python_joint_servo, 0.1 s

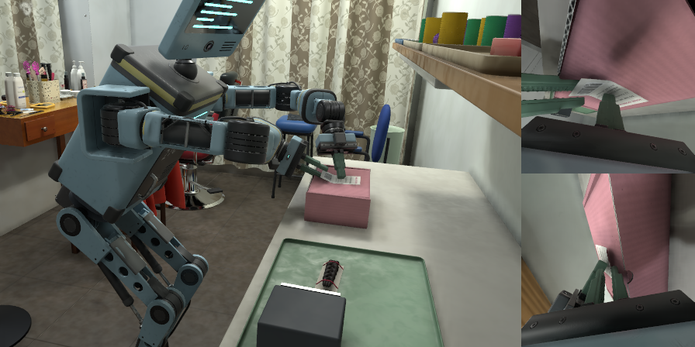R joints 124 13 -103 116 19 -98 16, 561 2 101, 93 0 -37, -37 -1 -93, 13. L joints 124 29 -90 90 95 -49 -8, 615 7 98, 27 -61 -75, 92 39 1, 0. Torso joints 314. Base. Camera 652 -1235 484, -21 93 -31, 97 23 4
right.servo_j([2.157, 0.220, -1.800, 2.021, 0.328, -1.713, 0.274])
right.gripper.move(0.013)
left.servo_j([2.166, 0.504, -1.575, 1.567, 1.667, -0.855, -0.141])
left.gripper.move(0.000)
torso.move(0.314)
base.move(0.000, 0.000, 0.000)

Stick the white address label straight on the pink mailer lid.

right.servo_j([2.166, 0.220, -1.786, 2.037, 0.343, -1.730, 0.269])
left.servo_j([2.159, 0.498, -1.581, 1.559, 1.667, -0.859, -0.145])
